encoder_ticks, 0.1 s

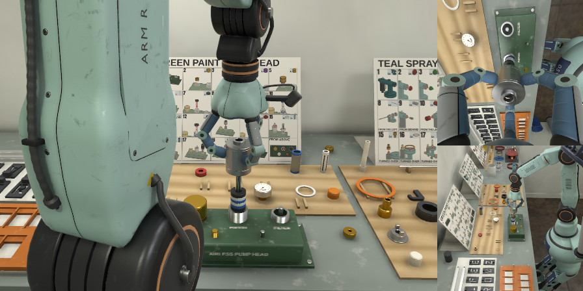R joints 21 -3 127 3 49 -169, 308 -118 182, 0 0 -100, -83 56 0, 41, tips 0 -31 133, 24 14 132, -24 14 132. Torso joints 280. Base. Camera -276 -92 501, 89 2 -45, 2 -100 0
2286,2013,3490,2086,2606,124,41,0,-31,133,24,14,132,-24,14,132,280,0,0,2048

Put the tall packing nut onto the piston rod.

2285,2018,3496,2086,2592,124,27,0,-22,130,12,7,125,-12,7,125,280,0,0,2048
